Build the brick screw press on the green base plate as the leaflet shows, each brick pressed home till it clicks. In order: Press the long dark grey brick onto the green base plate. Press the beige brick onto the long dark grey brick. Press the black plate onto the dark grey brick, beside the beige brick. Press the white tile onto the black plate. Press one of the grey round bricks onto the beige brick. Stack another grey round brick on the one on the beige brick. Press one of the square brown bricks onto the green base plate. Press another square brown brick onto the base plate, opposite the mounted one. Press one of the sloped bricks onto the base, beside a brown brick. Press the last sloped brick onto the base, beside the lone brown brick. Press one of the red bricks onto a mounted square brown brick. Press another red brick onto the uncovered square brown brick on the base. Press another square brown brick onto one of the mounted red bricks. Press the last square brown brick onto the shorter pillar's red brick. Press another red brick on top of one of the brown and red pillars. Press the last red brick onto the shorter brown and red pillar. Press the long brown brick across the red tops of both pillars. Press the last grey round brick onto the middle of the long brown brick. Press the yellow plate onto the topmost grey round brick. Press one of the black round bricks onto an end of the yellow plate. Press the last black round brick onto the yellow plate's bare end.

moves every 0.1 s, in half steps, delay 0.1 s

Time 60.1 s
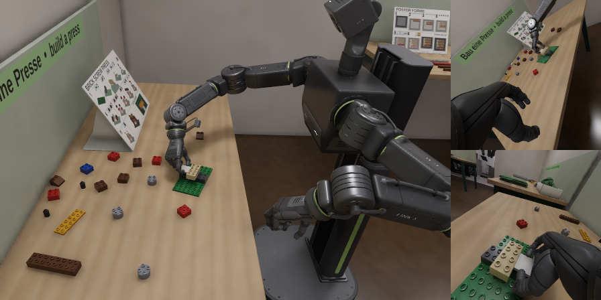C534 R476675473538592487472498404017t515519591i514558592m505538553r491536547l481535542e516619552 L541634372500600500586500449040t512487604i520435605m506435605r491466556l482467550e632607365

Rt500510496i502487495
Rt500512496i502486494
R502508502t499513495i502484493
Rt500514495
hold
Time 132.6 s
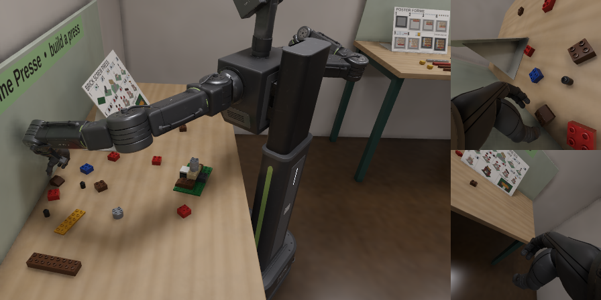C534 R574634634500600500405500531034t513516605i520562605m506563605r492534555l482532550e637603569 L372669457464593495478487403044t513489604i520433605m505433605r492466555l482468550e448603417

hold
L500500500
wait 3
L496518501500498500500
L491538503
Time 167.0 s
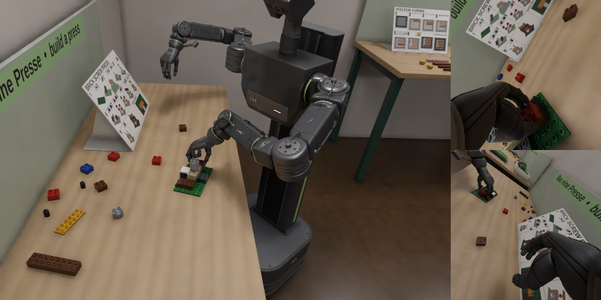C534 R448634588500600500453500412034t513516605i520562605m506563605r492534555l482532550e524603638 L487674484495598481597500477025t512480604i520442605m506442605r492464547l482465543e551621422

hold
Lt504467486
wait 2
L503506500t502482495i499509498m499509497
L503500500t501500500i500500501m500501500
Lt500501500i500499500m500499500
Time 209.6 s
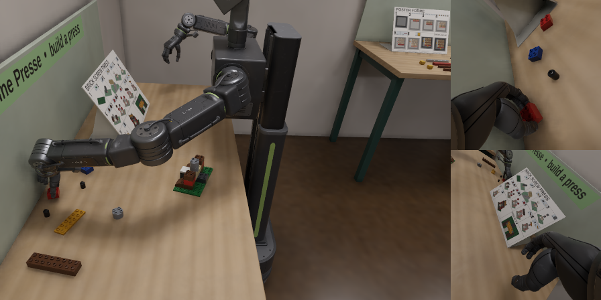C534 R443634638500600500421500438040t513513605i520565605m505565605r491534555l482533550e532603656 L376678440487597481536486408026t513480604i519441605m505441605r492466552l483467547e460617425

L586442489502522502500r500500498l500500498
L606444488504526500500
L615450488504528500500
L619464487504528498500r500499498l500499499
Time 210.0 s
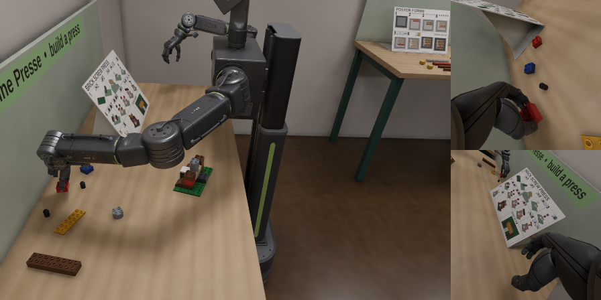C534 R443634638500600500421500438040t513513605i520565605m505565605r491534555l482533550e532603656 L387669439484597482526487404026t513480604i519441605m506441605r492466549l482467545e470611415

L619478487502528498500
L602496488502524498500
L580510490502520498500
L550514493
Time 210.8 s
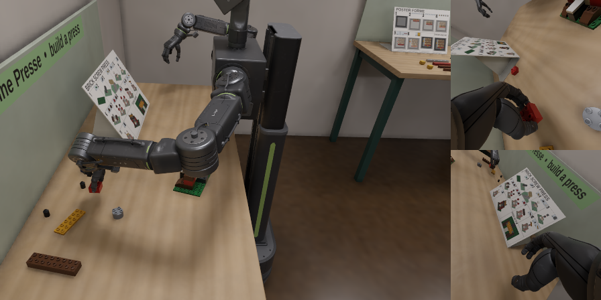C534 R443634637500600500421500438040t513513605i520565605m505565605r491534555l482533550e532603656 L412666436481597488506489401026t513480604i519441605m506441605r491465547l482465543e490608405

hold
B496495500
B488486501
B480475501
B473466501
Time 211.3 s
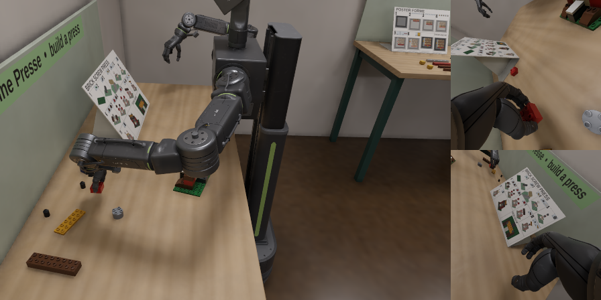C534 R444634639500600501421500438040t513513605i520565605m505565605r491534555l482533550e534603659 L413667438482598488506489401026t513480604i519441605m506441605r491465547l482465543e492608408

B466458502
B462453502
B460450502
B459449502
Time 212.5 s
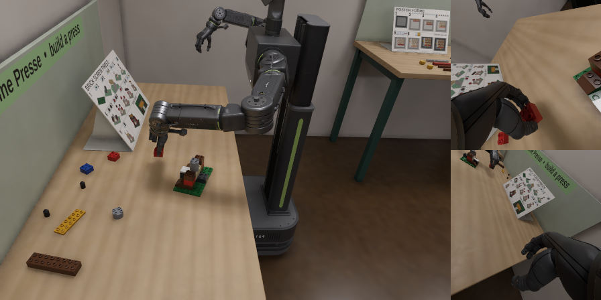C534 R479634689499600500422499437040t513513605i520565605m505565605r491534555l482533550e567603709 L451666488481597487508489401026t513480604i519441605m506441605r491465547l482465543e529608457

hold
hold
hold
L516484499500504500500
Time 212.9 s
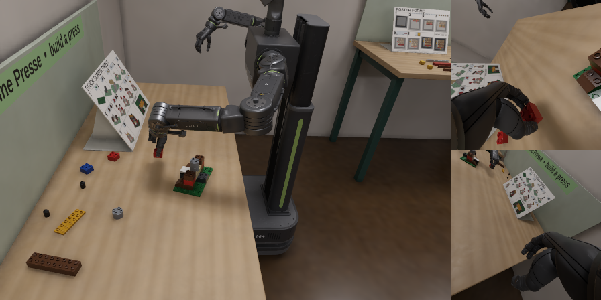C534 R478634688500600500422500437040t513513605i520565605m505565605r491534555l482533550e567603709 L450666487482598488508489401026t513480604i519441605m506441605r491465547l482465543e529608457

L532474497500508500500
L560462494502516500500
L584458493502522500500
L606460490504526500500
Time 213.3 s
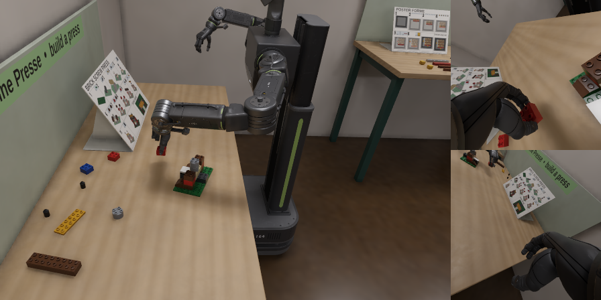C534 R478634688500600500422500437040t513513605i520565605m505565605r491534555l482533550e567603709 L455663487481598489504489401026t513480604i519441605m506441605r491465547l482465543e533606456

L616468488504526500500
L620480487504526500500
L614492488502526498500
L596504492502522498500
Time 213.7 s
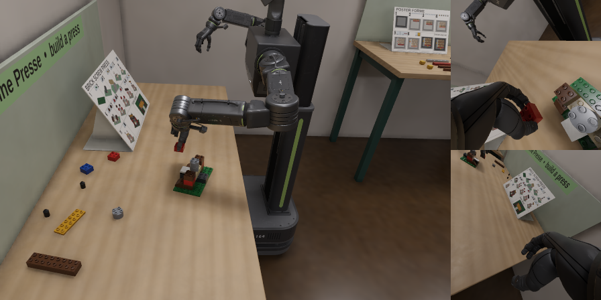C534 R478634689500600500422500437040t513513605i520565605m505565605r491534555l482533550e567603709 L472657485479597493490491401026t513480604i519442605m506441605r491465547l482465543e548601454

L572512493502518498500
L548516496502512498500
L530516497502508498500
L516512499
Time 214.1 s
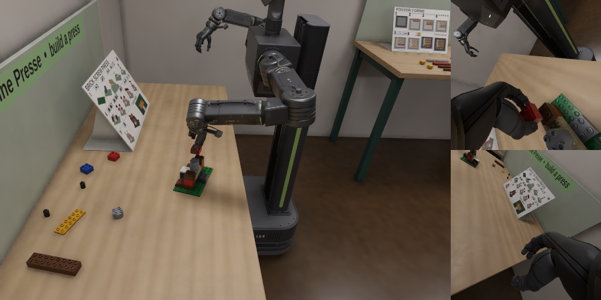C534 R478634689500600500422500437040t513513605i520565605m505565605r491534555l482533550e567603709 L485659484479598496479491403026t513480604i519442605m506441605r491465547l482465543e558598454

hold
hold
hold
L500504500
L500508498498500498500
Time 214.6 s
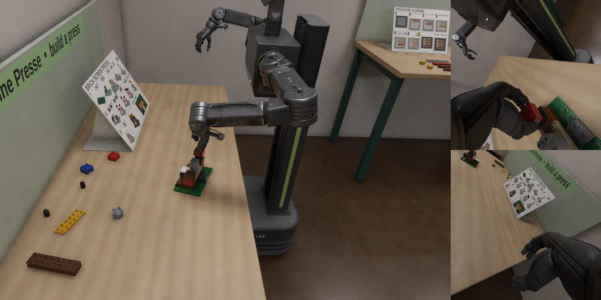C534 R478634688500600500422500437040t513513605i520565605m505565605r491534555l482533550e567603709 L487660484479598497477492403026t513480604i519442605m506441605r491465547l482465543e559597455

L500512498496502498500
L500512498
hold
L502506500
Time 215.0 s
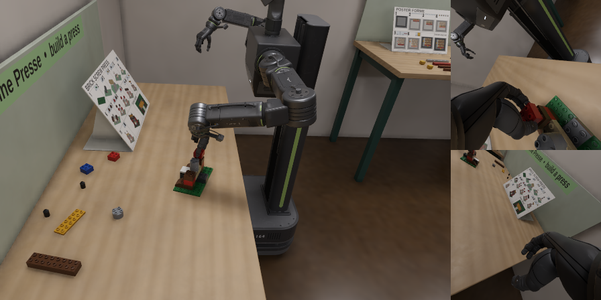C534 R478634688500600500422500437040t513513605i520565605m505565605r491534555l482533550e567603709 L487662483480598496477491403026t513480604i519442605m506441605r491465547l482465543e558598454

L502506500
L502508500
L502512500
L502514500
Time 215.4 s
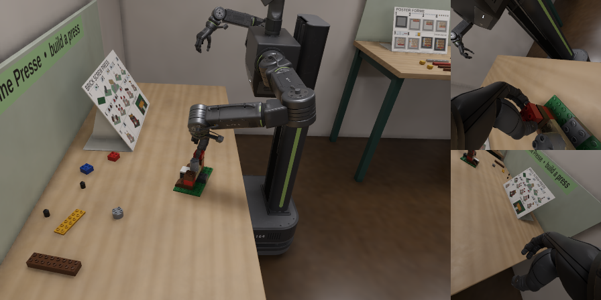C534 R478634688500600500422500437040t513513605i520565605m505565605r491534555l482533550e567603709 L487663483480598495476491403026t513480604i519442605m506441605r491465547l482465543e557598454

L502516500
L500520500
L500518500
Lm499516495r500499500
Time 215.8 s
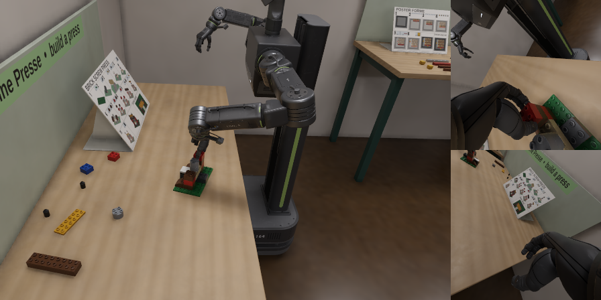C534 R478634689500600500422500437040t513513605i520565605m505565605r491534555l482533550e567603709 L487665484480598495477491403026t512480604i519442605m505442604r491465547l482465543e557598454

Li499517495m499515495
L500514498
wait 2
L500506498t502481495i499509498m500508498
L502500500500500498500t500499500i499500500m500501500
Lt500501500i500499500m500499500
Lt500501500i500498500m500498500
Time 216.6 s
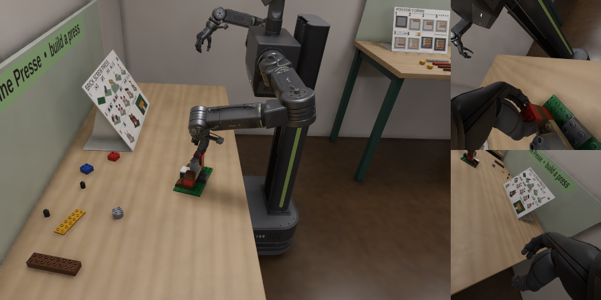C534 R479634689500600500422500437040t513513605i520565605m505565605r491534555l482533550e567603709 L487664484480598495477491403027t512482604i519442605m505442605r491464547l482465543e557598454

Lt500501500i500498500m500498500
L500498500t500502500i500498500m500498500
L500490500t500506500i500494500m500494500r500502502l500501503
L498480500500498500500t501504500i500495500r500502503
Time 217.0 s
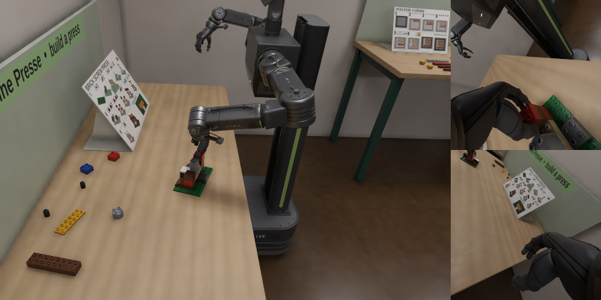C534 R478634688500600500422500437040t513513605i520565605m505565605r491534555l482533550e567603709 L487665484481598495477491403032t512484604i519439605m505439605r491464547l482465543e557598454

L486466503500492500500t501502500m500497500r500500504l501502505
L468456503500480498500r500500503l500500503
L430456509502462496500t500499500l500500502
L394464512504444494500r500500502l500500501
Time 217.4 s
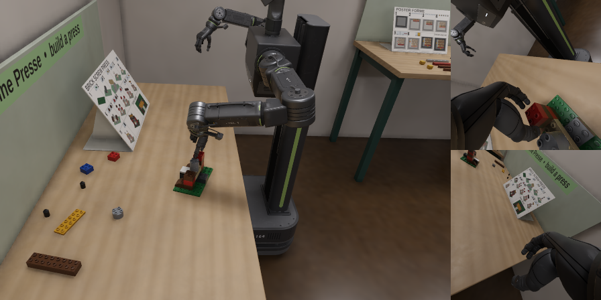C534 R478634688500600500422500437040t513513605i520565605m505565605r491534555l482533550e567603709 L485660484481598494480491402041t513488604i519435605m505435605r491465551l482467548e557598454

L370478515506434492500
L359490517506428492500r500500502l501500501
L357500518506426494500i501500500e398526510
L355506518506426494500l500500501e399522518
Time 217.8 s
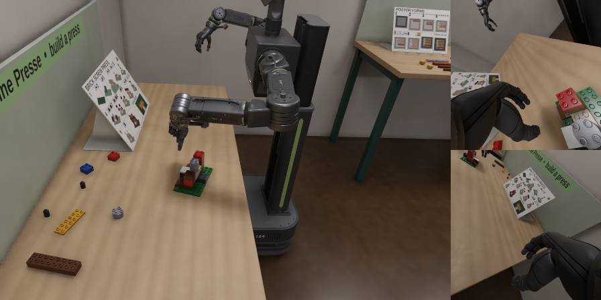C534 R478634688500600500422500437040t513513605i520565605m505565605r491534555l482533550e567603709 L467656486489599492513493401040t513487604i519435605m505435605r491465553l482467549e544603454

L357508518506426496500r500500501e401522524
L357514518508426498500e401520530
L357520518508426498500e399522538
L358524515508426500500r500501501
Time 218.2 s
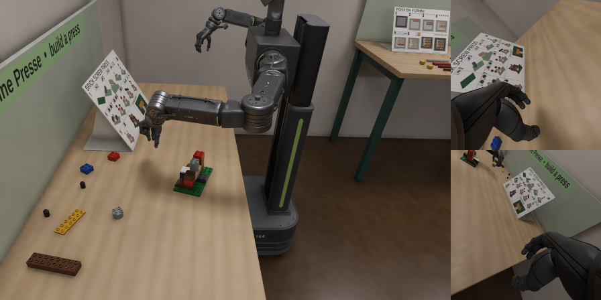C534 R478634689500600500422500437040t513513605i520565605m505565605r491534555l482533550e567603709 L443657489497600492552495415040t513487604i520435605m505435605r491465554l482467550e527607458

L360530515508426500500
L366534515508428502500
L384536512506436504500
L408536510504448504500
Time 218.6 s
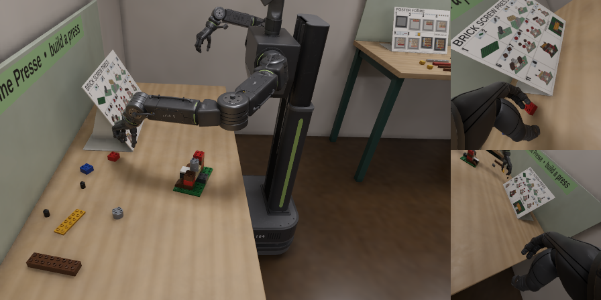C534 R478634689500600500422500437040t513513605i520565605m505565605r491534555l482533550e568603709 L420662491501600497582497443040t513487604i520435605m505435605r491466555l482467550e510610466

L438530506502462504500
L462524503500474504500
L482514501
L492508500500494502500
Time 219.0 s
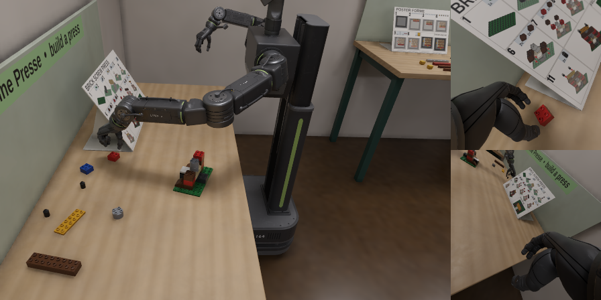C534 R478634689500600500422500437040t513513605i520565605m505565605r491534555l482533550e568603709 L407667493501600500594499465040t513487604i520435605m505435605r491466555l482467550e501613473

hold
hold
hold
hold
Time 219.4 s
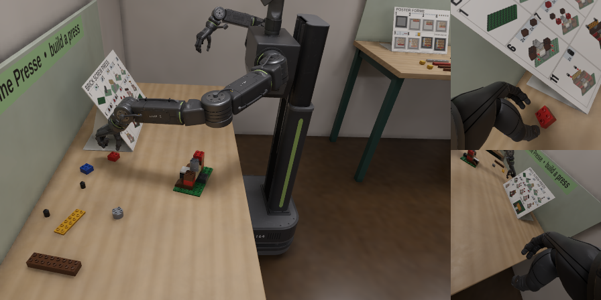C534 R478634689500600500422500437040t513513605i520565605m505565605r491534555l482533550e568603709 L406668493500600500595500468040t513487604i520435605m505435605r491466555l482467550e500614474

L502518508t500502500i500498500m501498500
L503538516500498500500
L503552518
L503552514e490518512
L502542508e492514510
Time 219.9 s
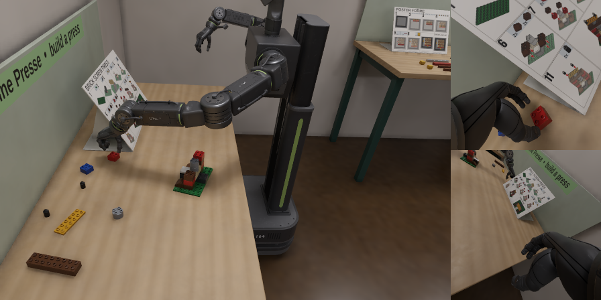C534 R478634689500600500422500437040t513513605i520565605m505565605r491534555l482533550e568603709 L406673495500600500595500468043t513488604i520433605m506433605r491466555l482467550e500616475

L502530504e492508508
L502518500
hold
hold
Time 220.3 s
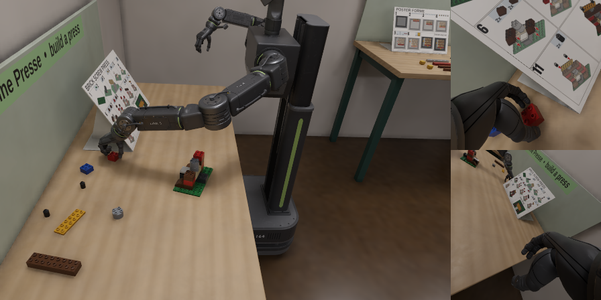C534 R478634689500600500422500437040t513513605i520565605m505565605r491534555l482533550e568603709 L406679496500600500595500468043t513488604i520433605m506433605r491466555l482467550e499617476

hold
hold
Lt500495500i500505500m500504500
hold
Lt500495500i500505500m500504501
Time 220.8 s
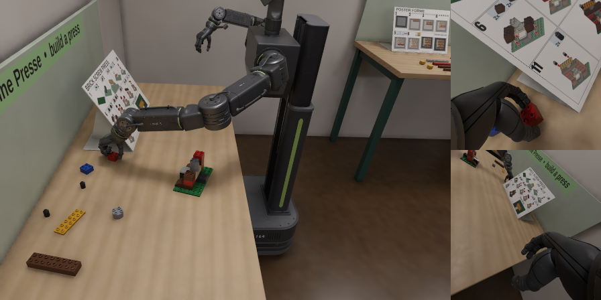C534 R478634689500600500422500437040t513513605i520565605m505565605r491534555l482533550e568603709 L406680496500600500595500468039t513486604i520435605m506435605r491466555l482467550e499617476

Lt500496500i500505500m500504501
Lt500496500i500505500m500505500
Lt500496500i500505500m500506500
Lt500501500i499500500m500506500
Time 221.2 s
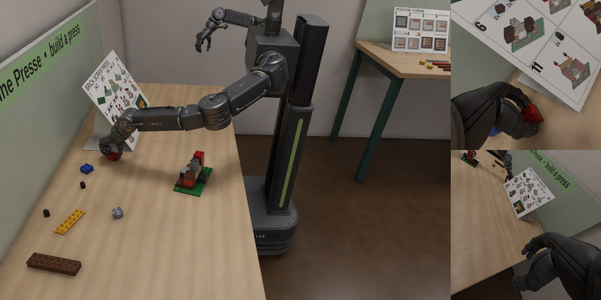C534 R478634689500600500422500437040t513513605i520565605m505565605r491534555l482533550e568603709 L406679496500600500595500468030t513482605i520441606m506440606r491466555l482467550e499617476

Lt501492499i499504499m499503499
Lt502478494i498510497m499508496r500500498l501500499
Lt503466487i498516495m499513494l501500498
L502494500t503465485i498517494m499515493r500500497
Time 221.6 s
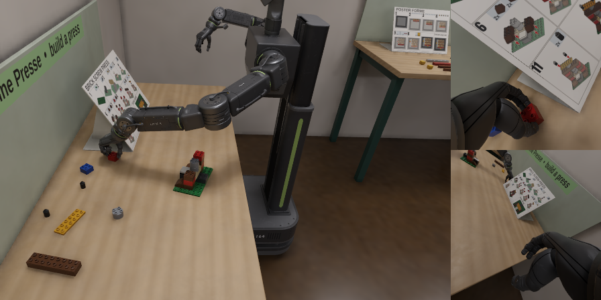C534 R478634689500600500422500437040t513513605i520565605m505565605r491534555l482533550e568603709 L406679496500600500595500468027t513481604i519442605m505442605r491466554l482467549e499617476

L502486500i498519494m500517493l501500498
L512474496m500517493r500500498l501500498
L530460487r500500498
L557450472500498500500r500500498l500500498
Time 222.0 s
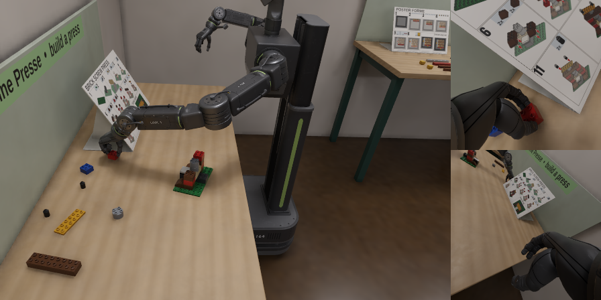C534 R478634689500600500422500437040t513513605i520565605m505565605r491534555l482533550e568603709 L407677496500600500595500468025t513480604i519442605m506442605r492466552l483467546e499617476

L584442459
L608444448500496500500r500500498l500500498
L622448443500496500500
L628454439
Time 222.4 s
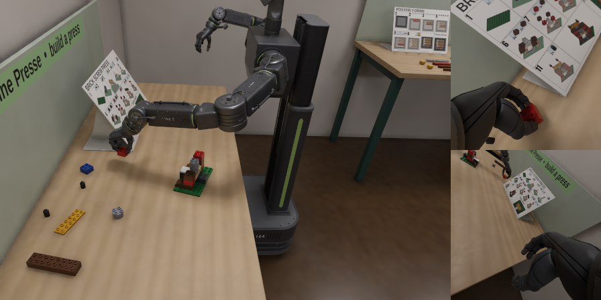C534 R478634689500600500422500437040t513513605i520565605m505565605r491534555l482533550e568603709 L420668489499600500595500470025t513480604i519442605m506442605r492467550l482467544e511612466

L630458439500496498500r500499499l500499499
L630462439
L630466439502496498500
L632470439
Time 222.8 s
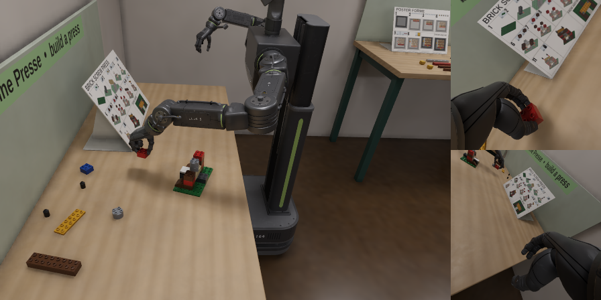C534 R478634688500600500422500437040t513513605i520565605m505565605r491534555l482533550e567603709 L441661479499600499596501472025t513480604i519442605m506442605r492466548l482466543e532606456

L634474437502496498500r500499499l500499499
L634480437
L634488437e633464511
L622496443500498498500e617474518
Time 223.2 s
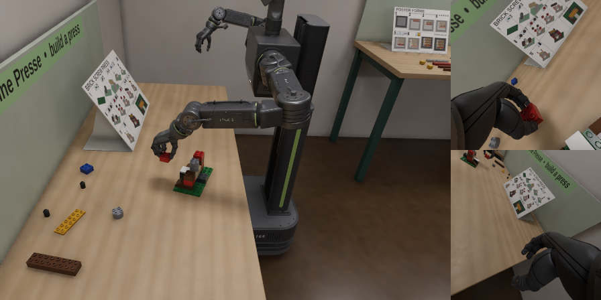C534 R478634688500600500422500437040t513513605i520565605m505565605r491534555l482533550e567603709 L462657469499600500597501474025t513480604i519442605m506442605r492465547l482465543e554600454

L604506450r499499499
L579514463502498498500
L553518476502498500500
L532514487
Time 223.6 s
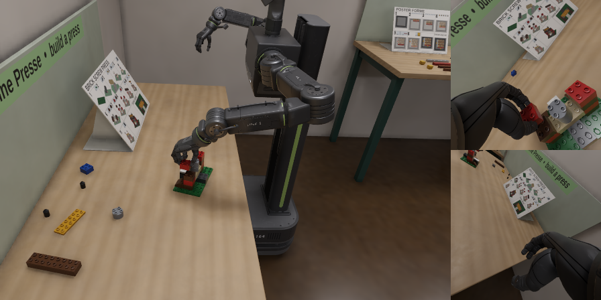C534 R478634688500600500422500437040t513513605i520565605m505565605r491534555l482533550e567603709 L478658461499600500597500475025t513480604i519442605m506442605r491464547l482465542e571596457

L516508493
hold
L502500498500500498500
hold
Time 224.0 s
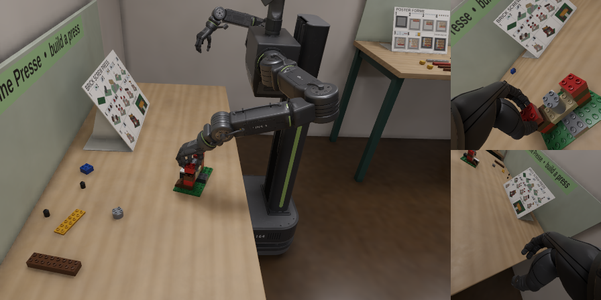C534 R478634688500600500422500437040t513513605i520565605m505565605r491534555l482533550e567603709 L481660460499600500597501475025t513480604i519442605m506442605r491464547l482465542e574595458

L500500500
hold
L498504502502500500500
L498508502504500500500
L496510502506500498500
